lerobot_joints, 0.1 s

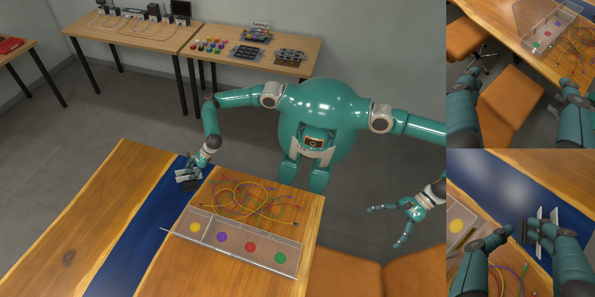R joints 8 73 -1 121 -144 89 -9, 409 -528 892, 37 -47 -80, -78 -63 1, 22, tips 0 -20 146, 12 19 147, -12 19 147. L joints 22 94 -6 114 114 -49 63, 467 309 1037, 46 -54 -70, -77 -64 -1, 126, tips 0 75 145, 12 -74 147, -12 -74 147. Torso joints 469. Base. Camera 1100 -19 2017, -60 -28 -75, -37 93 -4
{"right_j1.pos": 7.5, "right_j2.pos": 73.0, "right_j3.pos": -0.5, "right_j4.pos": 120.5, "right_j5.pos": -143.9, "right_j6.pos": 89.4, "right_j7.pos": -8.9, "right_grip.pos": 17, "right_thumb_x.pos": 0.0, "right_thumb_y.pos": -19.9, "right_thumb_z.pos": 145.5, "right_index_x.pos": 11.5, "right_index_y.pos": 19.1, "right_index_z.pos": 146.6, "right_middle_x.pos": -11.5, "right_middle_y.pos": 18.9, "right_middle_z.pos": 146.6, "left_j1.pos": 22.0, "left_j2.pos": 94.4, "left_j3.pos": -5.5, "left_j4.pos": 114.1, "left_j5.pos": 113.5, "left_j6.pos": -49.5, "left_j7.pos": 63.1, "left_grip.pos": 100, "left_thumb_x.pos": 0.0, "left_thumb_y.pos": 75.1, "left_thumb_z.pos": 145.4, "left_index_x.pos": 11.5, "left_index_y.pos": -74.1, "left_index_z.pos": 146.5, "left_middle_x.pos": -11.5, "left_middle_y.pos": -74.1, "left_middle_z.pos": 146.5, "t1.pos": 469.0, "forward.pos": 0.0, "left.pos": 0.0, "turn_left.pos": 0.0}

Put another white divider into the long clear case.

{"right_j1.pos": -0.6, "right_j2.pos": 72.7, "right_j3.pos": 4.1, "right_j4.pos": 120.4, "right_j5.pos": -145.6, "right_j6.pos": 87.6, "right_j7.pos": -4.9, "right_grip.pos": 17, "right_thumb_x.pos": 0.0, "right_thumb_y.pos": -20.2, "right_thumb_z.pos": 145.5, "right_index_x.pos": 11.5, "right_index_y.pos": 19.4, "right_index_z.pos": 146.5, "right_middle_x.pos": -11.5, "right_middle_y.pos": 19.2, "right_middle_z.pos": 146.6, "left_j1.pos": 22.3, "left_j2.pos": 94.3, "left_j3.pos": -5.8, "left_j4.pos": 114.0, "left_j5.pos": 113.3, "left_j6.pos": -49.6, "left_j7.pos": 63.3, "left_grip.pos": 100, "left_thumb_x.pos": 0.0, "left_thumb_y.pos": 75.2, "left_thumb_z.pos": 145.4, "left_index_x.pos": 11.5, "left_index_y.pos": -74.1, "left_index_z.pos": 146.5, "left_middle_x.pos": -11.5, "left_middle_y.pos": -74.1, "left_middle_z.pos": 146.5, "t1.pos": 469.0, "forward.pos": 0.0, "left.pos": 0.2, "turn_left.pos": 0.0}
